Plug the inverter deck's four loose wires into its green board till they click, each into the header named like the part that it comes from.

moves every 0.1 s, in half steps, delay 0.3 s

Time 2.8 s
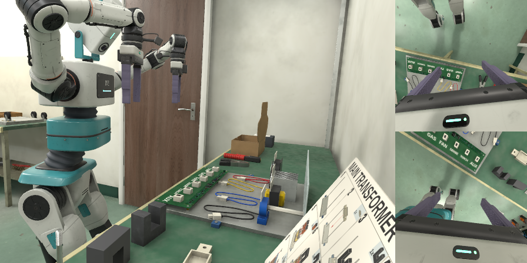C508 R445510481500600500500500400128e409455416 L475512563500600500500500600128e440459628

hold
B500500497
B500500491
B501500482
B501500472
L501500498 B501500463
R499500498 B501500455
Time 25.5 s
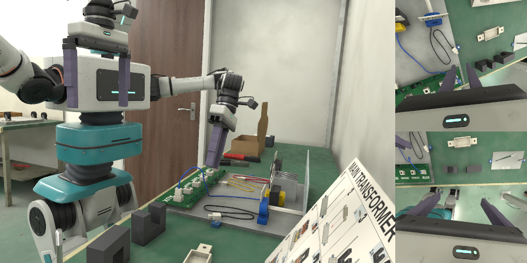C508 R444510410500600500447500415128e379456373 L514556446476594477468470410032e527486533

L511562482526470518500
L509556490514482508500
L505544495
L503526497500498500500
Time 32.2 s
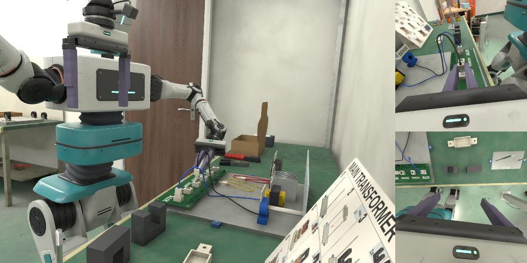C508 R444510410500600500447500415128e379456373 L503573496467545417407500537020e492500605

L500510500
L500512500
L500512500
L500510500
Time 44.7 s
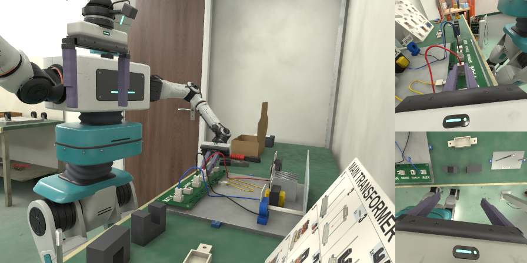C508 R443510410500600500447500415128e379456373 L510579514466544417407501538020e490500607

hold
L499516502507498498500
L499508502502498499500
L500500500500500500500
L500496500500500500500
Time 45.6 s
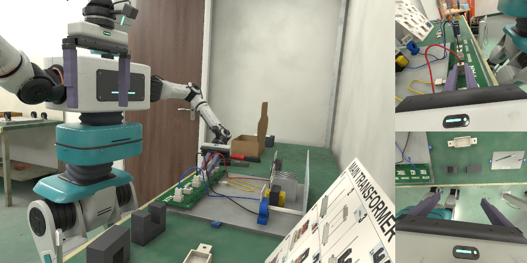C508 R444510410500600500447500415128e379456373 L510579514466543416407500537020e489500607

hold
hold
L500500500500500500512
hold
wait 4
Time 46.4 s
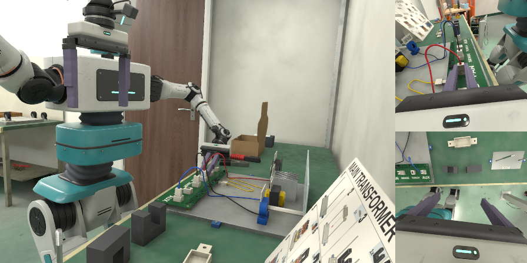C508 R444510410500600500447500415128e379456373 L510579514466543416407500537032e490500607

L499500502
L502488507
L505472512498500501500
L511452520
L517434528502498501500
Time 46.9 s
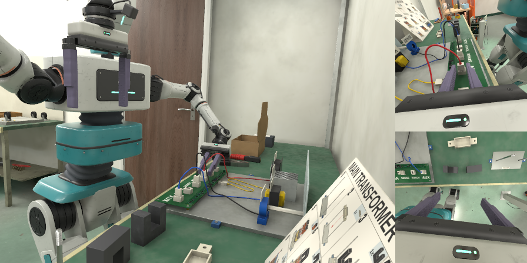C508 R444510410500600500447500415128e379456373 L510578515466543416407500537032e489500608

L524420527515490506500
L529416522530478512500
L533424515541470517500
L533436507548464521500
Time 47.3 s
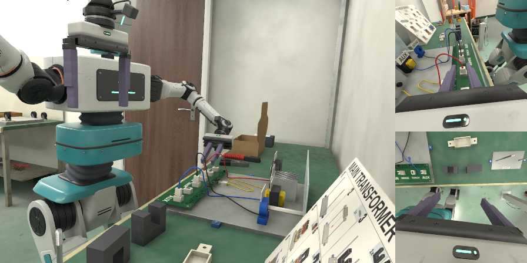C508 R444510410500600500447500415128e379456373 L515562521470548418405495532032e480497612

L534450497550462522500e509494496
L534460490550462522500
L535470485552460522500
L534484480552458520500
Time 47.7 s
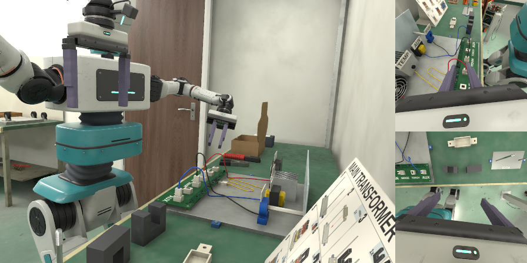C508 R443510410500600500447500415128e379456373 L522549522481572434403475500032e475494614

L533496476552458520500
L532506475552458520500
L530518475552460520500
L526528474552460520500
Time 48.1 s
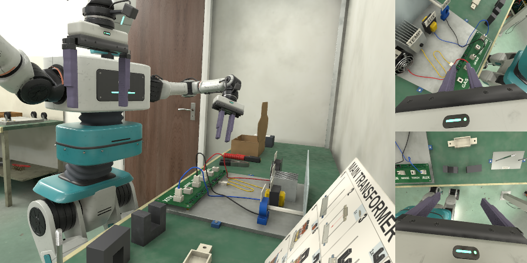C508 R444510410500600500447500415128e379456373 L528546518484589458412468465032e493497605

L519542476552460520500
L515554477552462520500e567514398
L511566482549464517500
L506572485545466516500e538512415
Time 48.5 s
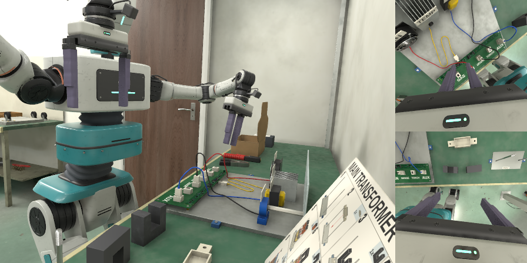C508 R444510410500600500447500415128e379456373 L534552513477597490433477429032e514502584

L500574492534474513500e523514438
L499570496521484506500e513514460
L498558499510492501500e505516481
L498538499
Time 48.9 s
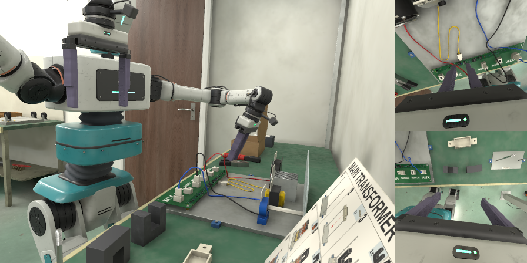C508 R444510410500600500447500415128e379455373 L535567509463592515455497411032e524505565

L498520501498500499500
hold
hold
hold
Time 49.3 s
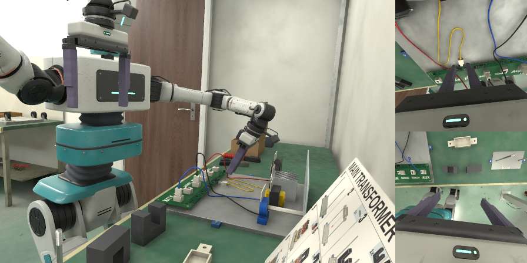C508 R444510410500600500447500415128e379456374 L535576509462591518458500409032e524508562

hold
L502506501
L502514501
L500524500
L498532501
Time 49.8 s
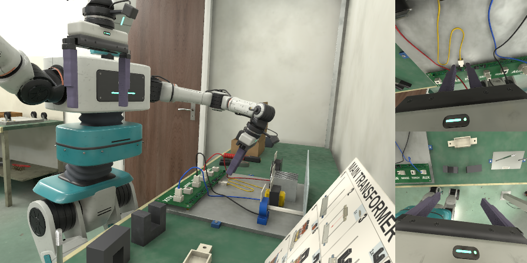C508 R444510410500600500447500415128e379456374 L535577509462591518458500409032e524508563

L493536504
L488534505
L484524506
L483516508
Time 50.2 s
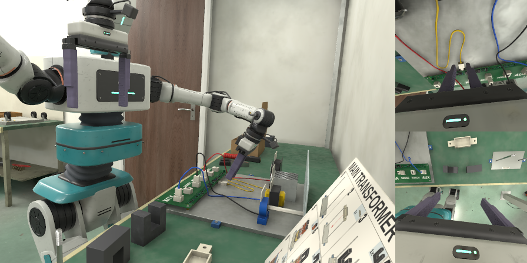C508 R444510410500600500447500415128e379456374 L534583510462591518458500409032e524511563

L486510507
L490506506
hold
hold
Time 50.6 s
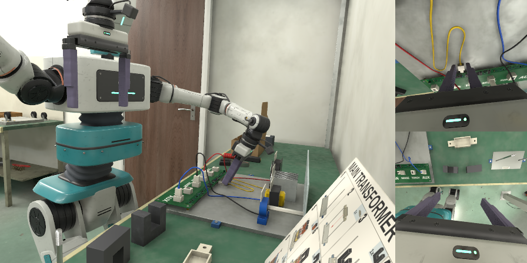C508 R444510410500600500447500415128e379456374 L531587511462591518458500409032e523512565

L500500500500500500468
hold
hold
hold
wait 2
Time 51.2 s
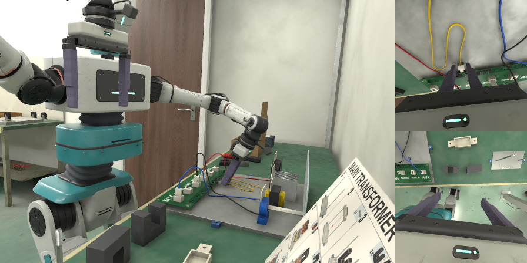C508 R444510410500600500447500415128e379456374 L531587512462591518458500409020e522512565

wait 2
L507500496
L514498493
L517488492
L516476494498502499500
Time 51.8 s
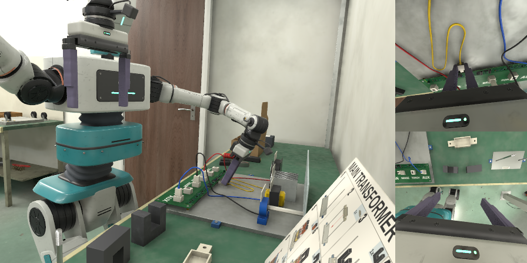C508 R444510410500600500447500415128e379456374 L532587511462591518458500409020e523512565

L512458495487510494500
L509442496474520489500
L504428499462528486500
L500422506457532484500
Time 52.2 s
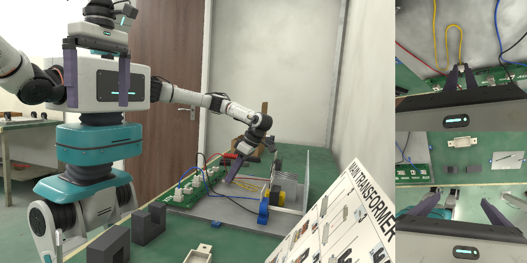C508 R444510410500600500447500415128e379456374 L534582510464592515455497411020e523510565

L496422514455534484500
L492422521453536483500
L490426528453536483500
L486432536453536483500
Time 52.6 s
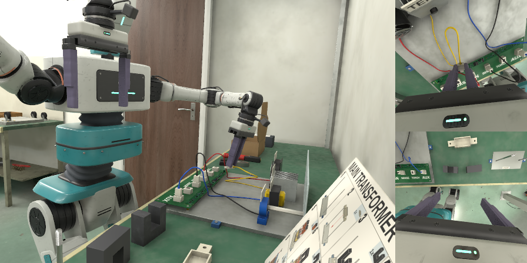C508 R444510410500600500447500415128e379456374 L535563512479597489431477432020e515504583

L484442543453536483500
L484450550453536483500
L483464555453538483500
L482480559453538483500
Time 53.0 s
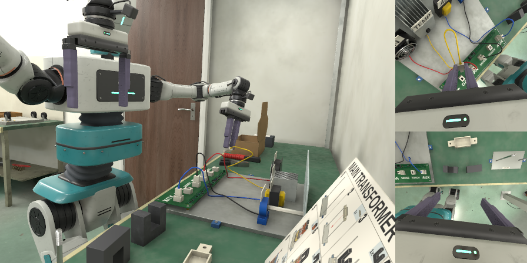C508 R444510410500600500447500415128e379456373 L532550519485592463414469459020e496498603

L483496564451538483500
L483510564451538481500e442504522
L483528562453536481500e470512511
L484544558455536482500e499518502
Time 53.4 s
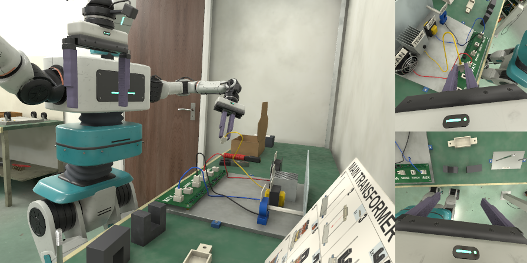C508 R443510410500600500447500415128e379456373 L528545532482575436404473496020e476493614

L486560550459534483500
L489570541465530484500
L492572529476520487500
L495566517489510493500
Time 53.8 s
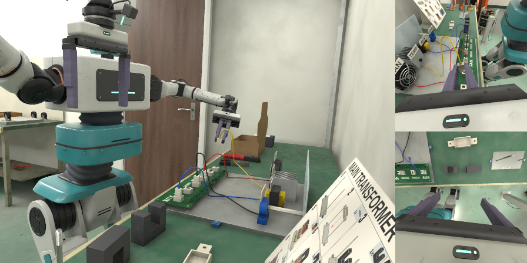C508 R444510410500600500447500415128e379456373 L525556546470550418405493530020e474497614

L497552510
L499534504501502498500
L500518500
hold
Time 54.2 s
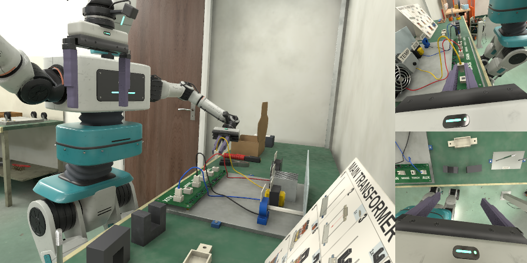C508 R444510410500600500447500415128e379456373 L524568549466544417407499537020e483499611

L500500500
hold
L500500500
L500504500
L500508500
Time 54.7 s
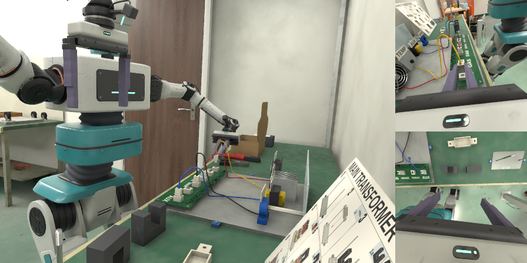C508 R444510410500600500447500415128e379456373 L524571549466544417407500537020e484499610

L500512500
L500512500
L500512500
L500512500
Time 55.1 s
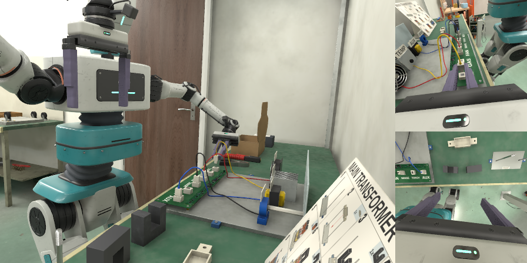C508 R444510410500600500447500415128e379456373 L524572549466544417407500537020e485499610

L500510500
L500510500
L500512500
L500512500
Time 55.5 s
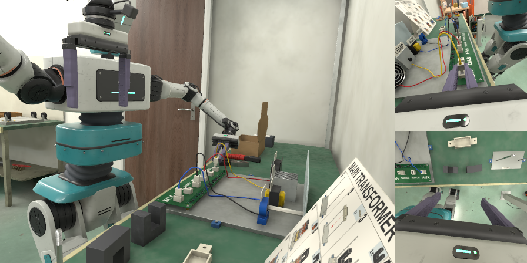C508 R444510410500600500447500415128e379456373 L524575549466544417407500537020e486500609

L500512500
L500512500
L500514500
L500516500502500499500
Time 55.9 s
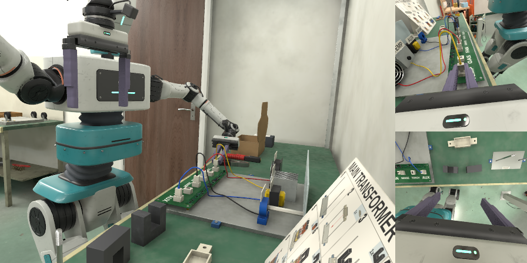C508 R444510410500600500447500415128e379456373 L524577549467544417407500537020e488500608

L499518502504500499500
L499520502
L499524502507500498500
L499526502
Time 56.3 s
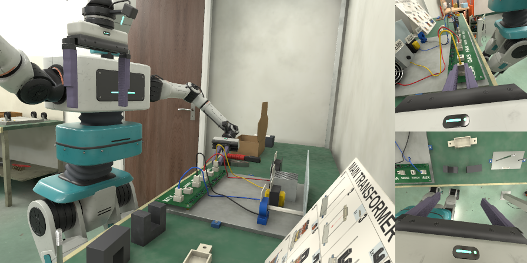C508 R443510410500600500447500415128e379456373 L524578549466543416407500538020e489500607

L499526504
hold
hold
hold
